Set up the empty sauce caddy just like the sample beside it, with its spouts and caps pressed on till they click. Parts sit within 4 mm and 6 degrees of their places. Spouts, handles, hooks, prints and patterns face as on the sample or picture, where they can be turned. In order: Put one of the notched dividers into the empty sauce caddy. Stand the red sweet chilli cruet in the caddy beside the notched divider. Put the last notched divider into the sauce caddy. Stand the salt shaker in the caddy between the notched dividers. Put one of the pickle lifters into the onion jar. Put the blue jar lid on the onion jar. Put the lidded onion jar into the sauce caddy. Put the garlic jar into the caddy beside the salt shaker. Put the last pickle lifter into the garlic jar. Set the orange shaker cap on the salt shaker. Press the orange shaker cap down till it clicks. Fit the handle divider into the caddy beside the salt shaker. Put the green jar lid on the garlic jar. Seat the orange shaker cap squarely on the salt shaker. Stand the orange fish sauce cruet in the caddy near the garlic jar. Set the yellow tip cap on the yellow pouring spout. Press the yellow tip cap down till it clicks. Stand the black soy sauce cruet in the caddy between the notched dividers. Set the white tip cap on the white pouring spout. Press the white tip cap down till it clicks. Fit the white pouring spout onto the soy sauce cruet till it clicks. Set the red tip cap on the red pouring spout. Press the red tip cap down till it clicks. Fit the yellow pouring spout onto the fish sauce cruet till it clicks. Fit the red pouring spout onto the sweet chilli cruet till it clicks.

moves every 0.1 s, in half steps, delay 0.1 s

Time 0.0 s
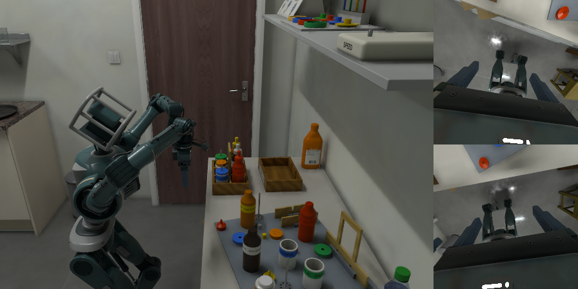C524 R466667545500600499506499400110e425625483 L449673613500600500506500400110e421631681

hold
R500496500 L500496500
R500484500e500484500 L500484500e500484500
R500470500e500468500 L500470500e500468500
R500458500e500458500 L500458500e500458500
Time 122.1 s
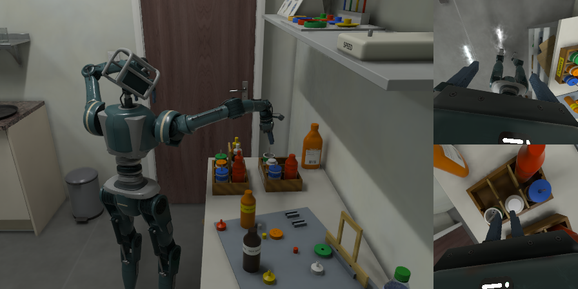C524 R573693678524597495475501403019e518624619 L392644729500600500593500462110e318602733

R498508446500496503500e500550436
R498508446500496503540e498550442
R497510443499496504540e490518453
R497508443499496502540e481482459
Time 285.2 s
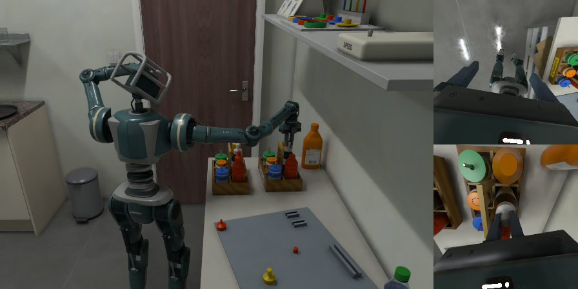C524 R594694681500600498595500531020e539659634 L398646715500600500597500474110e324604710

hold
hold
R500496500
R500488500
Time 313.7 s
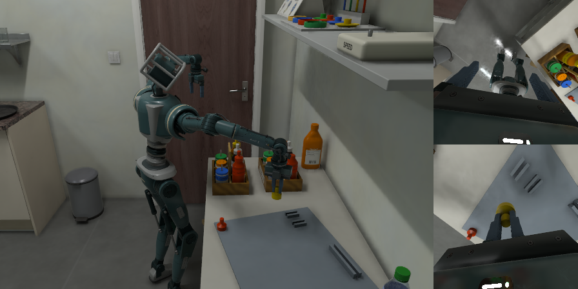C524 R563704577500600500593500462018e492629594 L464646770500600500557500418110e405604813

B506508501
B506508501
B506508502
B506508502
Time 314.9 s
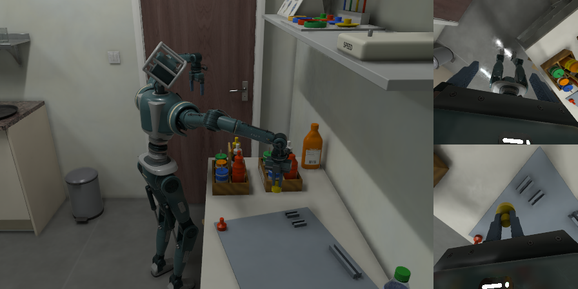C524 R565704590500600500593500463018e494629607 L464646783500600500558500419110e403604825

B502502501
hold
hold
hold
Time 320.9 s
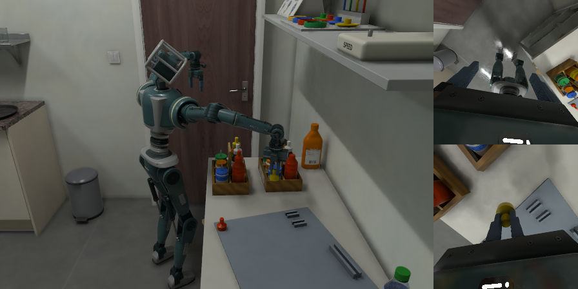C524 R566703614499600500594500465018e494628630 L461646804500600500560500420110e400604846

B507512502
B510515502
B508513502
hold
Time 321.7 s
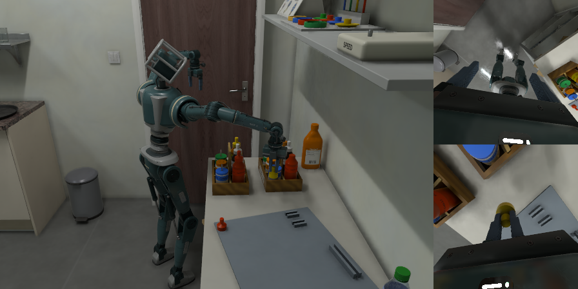C524 R566703621500600500594501466018e494628637 L460646811500600500560500420110e398604852

hold
hold
hold
hold
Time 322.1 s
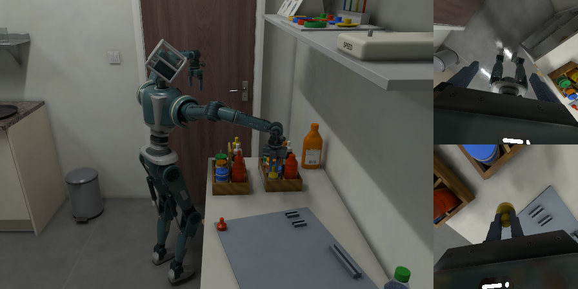C524 R566703621500600500594500466018e494628637 L460646811500600500560500420110e398604852

R500484500
R500466502
R501440506
R506424519
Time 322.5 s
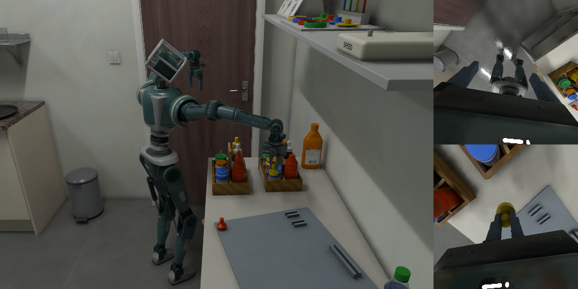C524 R566696622500600500594500466018e493626637 L460646811500600500560500420110e398604852

R515426548
R526440577
R534458598e526486523
R538474606e533490527
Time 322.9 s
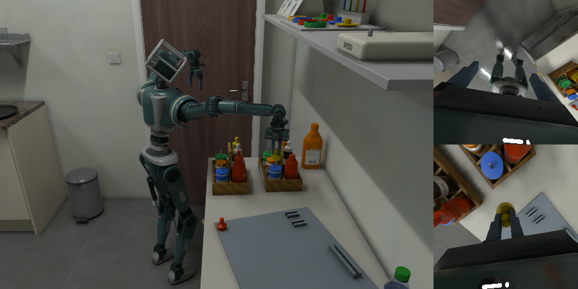C524 R571682636500600500594500465018e496622640 L460646811500600500560500420110e398604852

R537480608500498500500e537492532
R539482608e540490540
R539482610e543482549
R539482612e544476559
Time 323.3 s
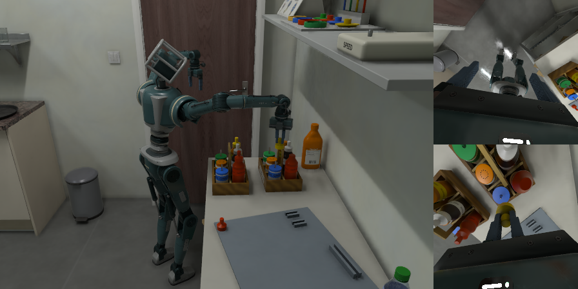C524 R579678659499600499594501465018e505619649 L460646811500600500560500420110e398604852

R539482610e543474569
R539482610e543476575
R539482612e542480581
R537488610502498498500e542488585
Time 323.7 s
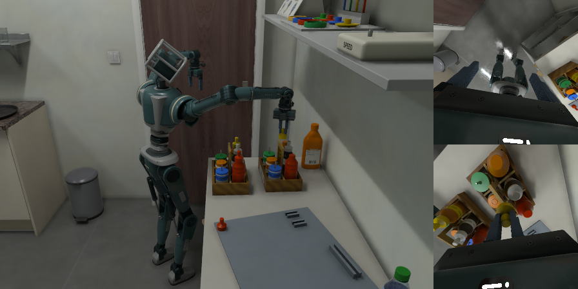C524 R587674682499600499594500465018e514614665 L460646811500600500560500420110e398604852

R536504604
R531520592
R520546558
R511564527
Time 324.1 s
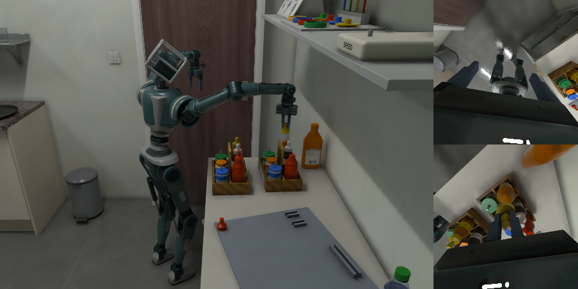C524 R594678701500600500594500466018e522616680 L460646811500600500560500420110e398604852

R503560506
R502542500
R500522500
hold
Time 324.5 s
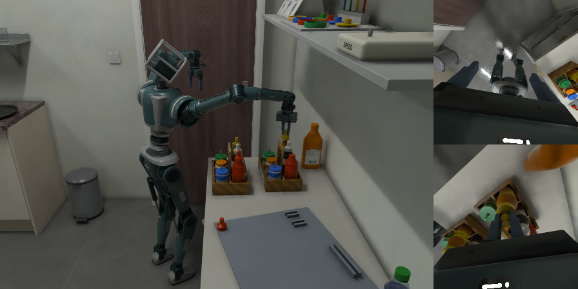C524 R594688702500600500594500466018e523619680 L460646811500600500560500420110e398604852

hold
hold
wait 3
R500504496
R501508492500500502500
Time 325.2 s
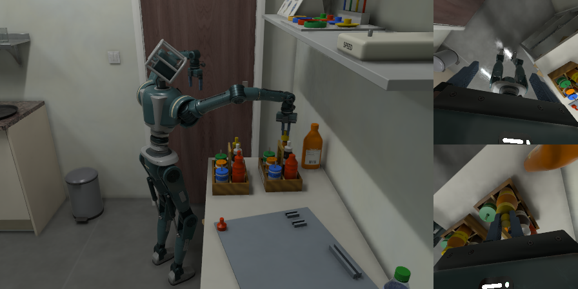C524 R594688701500600500594500466018e523619680 L460646811500600500560500420110e398604852

R501510492
R503510494
R500516496
R500520498
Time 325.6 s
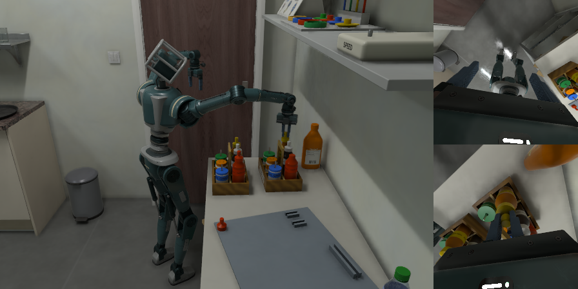C524 R594690700499600500594501465018e524621679 L460646811500600500560500420110e398604852

R500518500
R500514500
R500516500
R498520498
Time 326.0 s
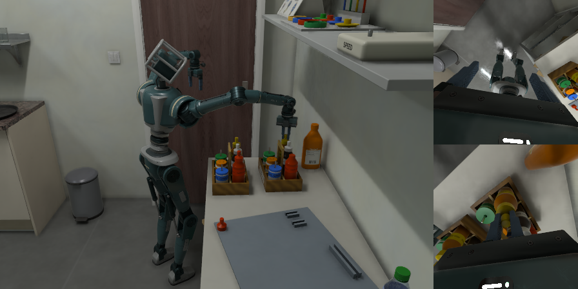C524 R594694700499600500594501466018e524622679 L460646811500600500560500420110e398604852

R498530496498500502500
R497542494
R495550491497500506500e508514505
R495558491e508516505
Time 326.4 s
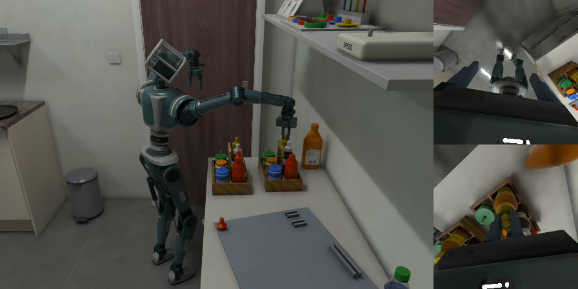C524 R594694700501600500594499466018e525622680 L459646811500600500560500420110e398604852

R493560491e508516503
hold
hold
hold
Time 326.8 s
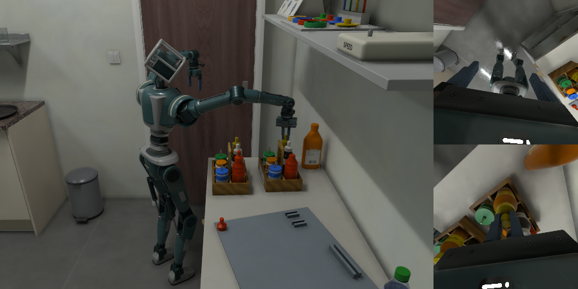C524 R594694700501600499594498466018e525622680 L458646811500600500560500420110e398604852

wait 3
R495566491
R495572491
R508508499500500502500
R510510499
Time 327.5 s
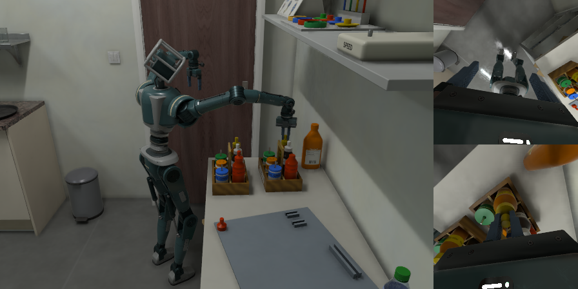C524 R594694700501600499594499466018e525622680 L459646811500600500560500420110e398605852

L508500499
hold
hold
hold
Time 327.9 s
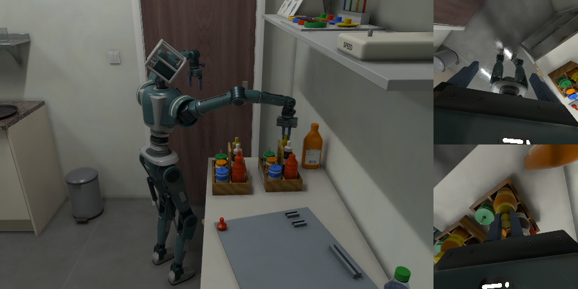C524 R595694700500600499594499466018e525622681 L459646811500600500560500420110e398604852

hold
hold
R500510498
R498510496502500500513
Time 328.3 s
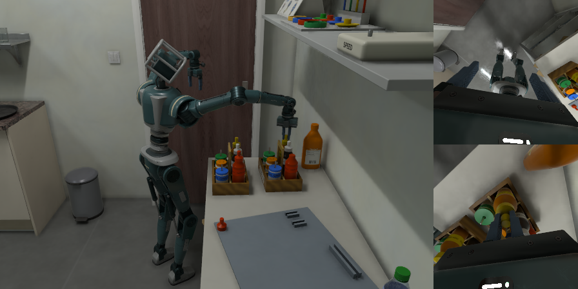C524 R595694700500600499594499466018e525622681 L459646811500600500560500420110e398604852

hold
hold
hold
R498502502
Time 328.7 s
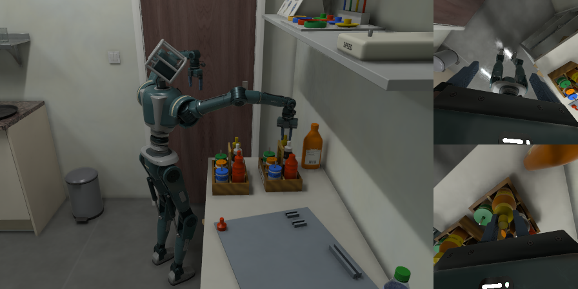C524 R595695699500600500594500466031e525622680 L460646811500600500560500420110e398604852

R498488500
R500470498
R499444494
R495430485
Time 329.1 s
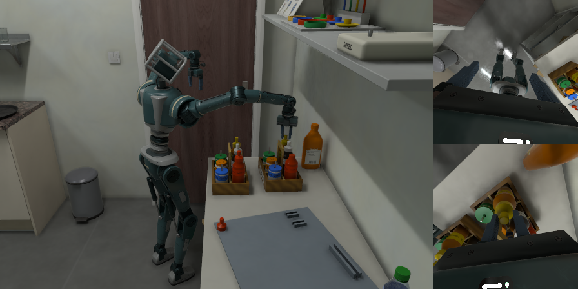C524 R595689699500600500594500466031e523620679 L460646811500600500560500420110e398604852

R486442456
R478468423e469482445
R470494402500500500500
R464510394
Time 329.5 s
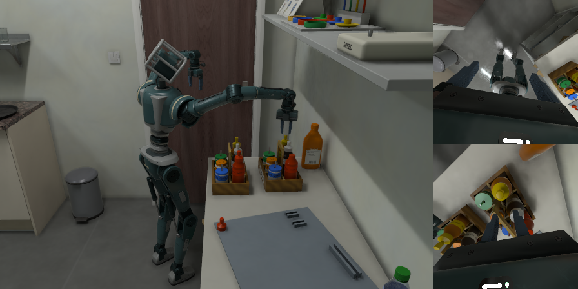C524 R590681685501600501594500466031e517616668 L460646811500600500560500420110e398604852

R461520392498502500500
R458522393498502500505e452524419
R456522395e449528425
R452522395e447526432
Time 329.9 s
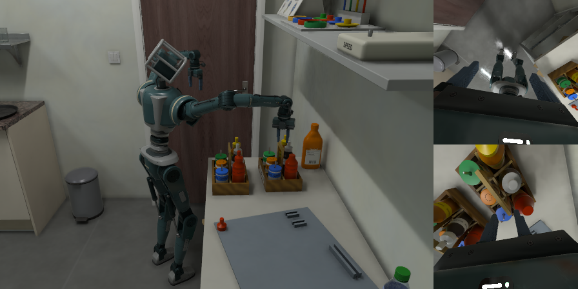C524 R581686663501600500594499466036e507622650 L460646811500600500560500420110e398604852

R450524396e445514444
R446524398e444498456
R444522398500502500500e445482468
R442522400
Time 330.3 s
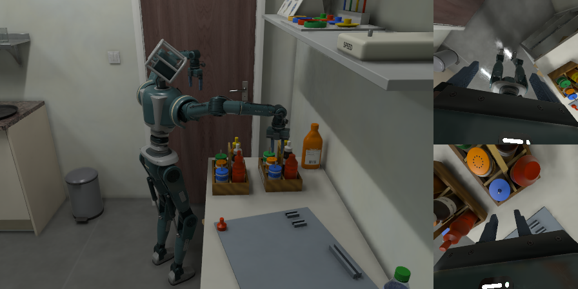C524 R572690645501600501594500467036e498623641 L460646811500600500560500420110e398604852

R440522401
R437524403
R437522405e459488486
R435522407
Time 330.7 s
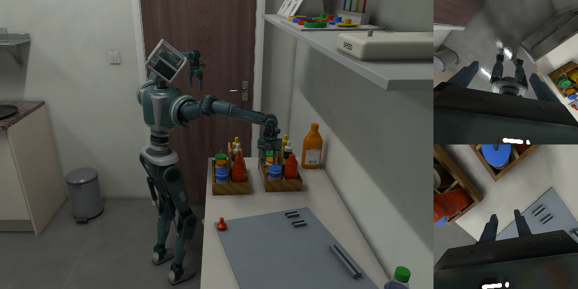C524 R559695624501600501594499466036e487620636 L460646811500600500560500420110e398604852

R433522411
R430524413
R428524412
R426524416500502500500e469506487
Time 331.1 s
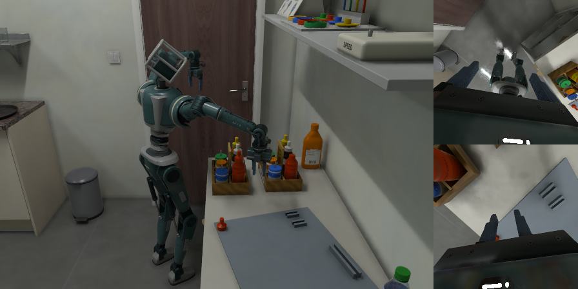C524 R545700605501600500594499466036e478620632 L460646811500600500560500420110e398604852

R426524418
R424524420
R421524422
R419524424
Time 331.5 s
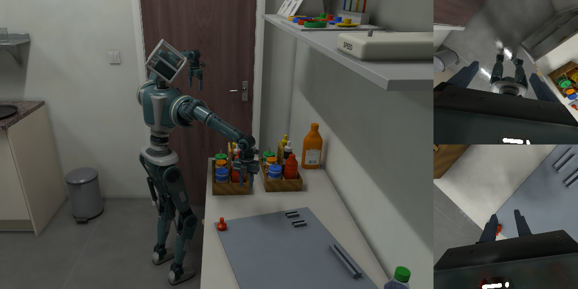C524 R526705585501600500594499466036e469625628 L460646811500600500560500420110e398604852

R419526426e475526487
R417528427e477530488
R420540434e482542484
R427554442
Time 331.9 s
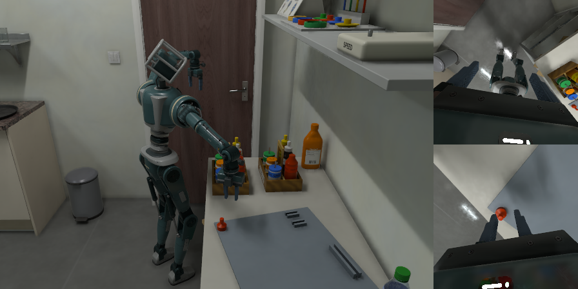C524 R509712569501600500594499466036e463632625 L460646811500600500560500420110e398604852

R453570463
R478578484500500502500
R494566495
R500544500
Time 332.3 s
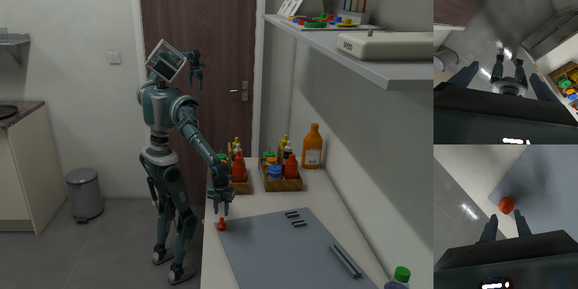C524 R502725564501600501594499466036e463642623 L460646811500600500560500420110e398604852

R498522500
hold
hold
hold
hold
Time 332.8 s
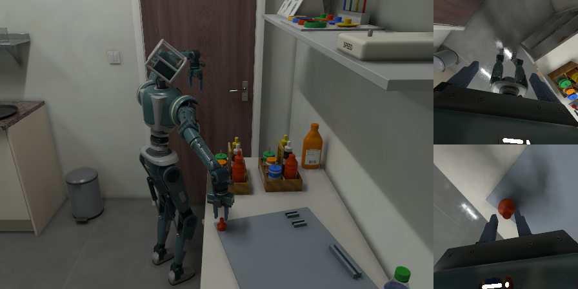C524 R502729564501600500594499466036e464646623 L460646811500600500560500420110e398604852

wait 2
R504500500
R508504499498500502500
R506522501
R502540500e500536498
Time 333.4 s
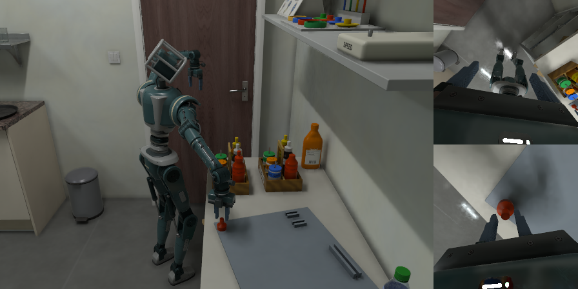C524 R503731564500600499594500466036e465647623 L460646811500600500560500420110e398604852

R500534500e498536500
R498518500e496522500 Le500502500
R498506500
hold
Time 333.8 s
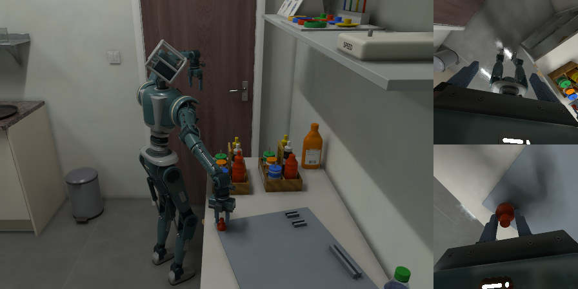C524 R503735564500600499594500466036e464653623 L460646811500600500560500420110e398605852

hold
R500500500500500500464
hold
hold
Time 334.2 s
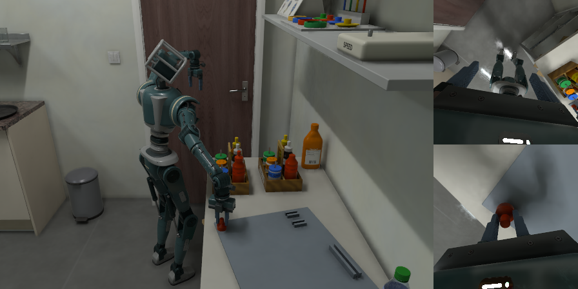C524 R503735564500600499594500466022e464653623 L460646811500600500560500420110e398605852

hold
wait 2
R500498500
R502486500
R506468505
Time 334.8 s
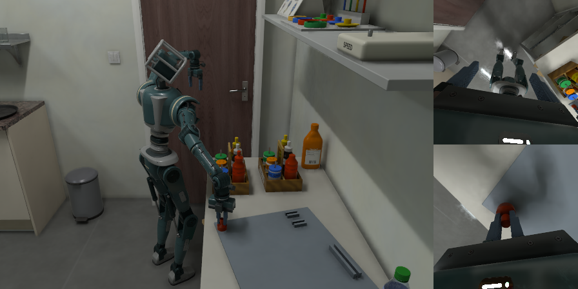C524 R503735564500600499594500466018e464652623 L460646811500600500560500420110e398605852

R520448520
R540434538
R559436554
R568448565
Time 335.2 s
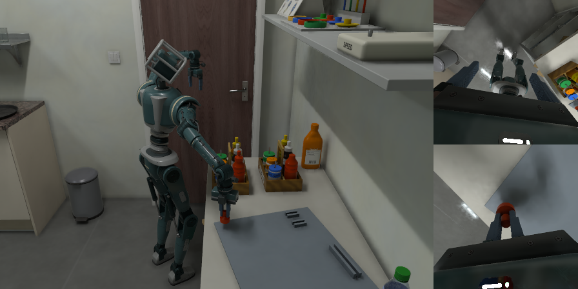C524 R509724570500600499594500466018e463640623 L460646811500600500560500420110e399605852

R575458572
R577462574
R577464574e529468511
R575464574e533468513
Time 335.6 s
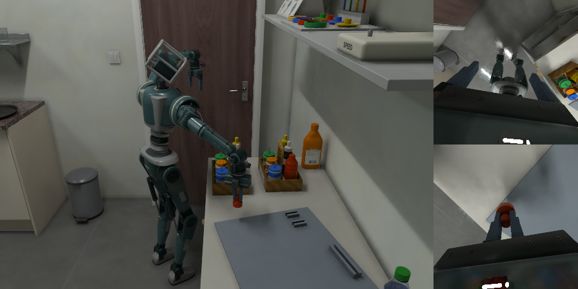C524 R525715585500600499594500466018e467632626 L460646811500600500560500420110e399605852

R575462574e533478511
R575464574
R575464572
R575464572
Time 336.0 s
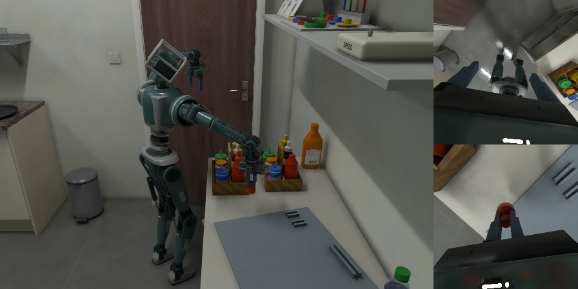C524 R541707601500600499594500466018e475628628 L460646811500600500560500420110e398604852

R575462574
R575464574
R575464572
R575464572
